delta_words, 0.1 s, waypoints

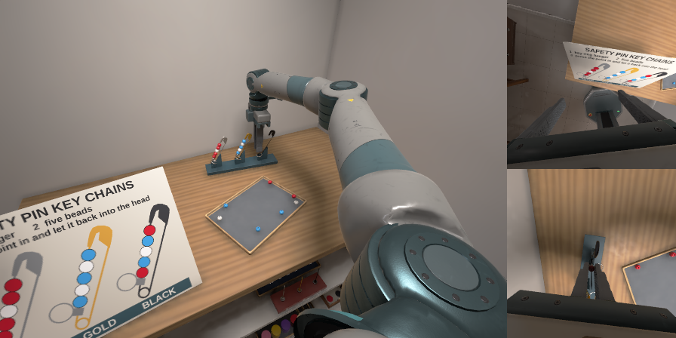R 20 505 810, 0 100 0, 28 0 -96, 14. L -404 230 151, 0 100 0, 67 0 74, 128. Base. Head -48 37. Camera 1402, 0 60 80, 100 0 0

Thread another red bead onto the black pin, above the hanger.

R right 0 cw 1 open 18 L right 0 tipaway 0 B500500500
